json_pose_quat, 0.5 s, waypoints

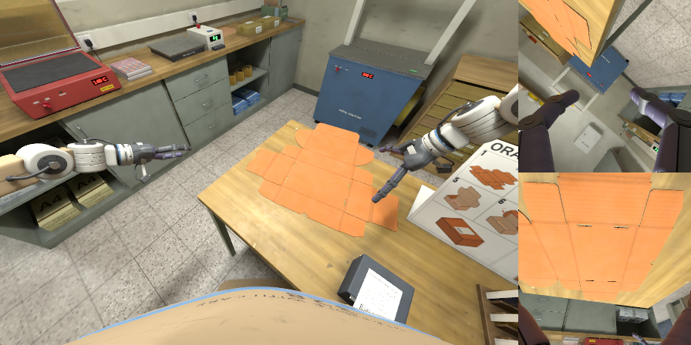R 422 -348 1006, 17 33 -93, -89 46 0, 126, tips 0 -102 126, 0 102 129. L 527 261 994, 54 -70 -47, 29 68 -67, 59, tips 0 38 146, 0 -38 147. Base. Head 0 52. Camera 95 -1 1431, 62 0 -79, 0 -100 0
{"right": {"position": [0.422, -0.348, 1.006], "rotation": [0.163, -0.512, 0.837, 0.100], "gripper": 0.126, "thumb": [0.000, -0.102, 0.126], "index": [0.000, 0.102, 0.129]}, "left": {"position": [0.527, 0.261, 0.994], "rotation": [0.325, 0.017, 0.857, -0.399], "gripper": 0.059, "thumb": [0.000, 0.038, 0.146], "index": [0.000, -0.038, 0.147]}, "base": [0.000, 0.000, 0.000], "head": [0.001, 0.901]}

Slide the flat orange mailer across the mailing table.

{"right": {"position": [0.422, -0.351, 0.924], "rotation": [0.163, -0.512, 0.837, 0.099], "index": [0.000, 0.102, 0.128]}, "left": {"gripper": 0.060}}
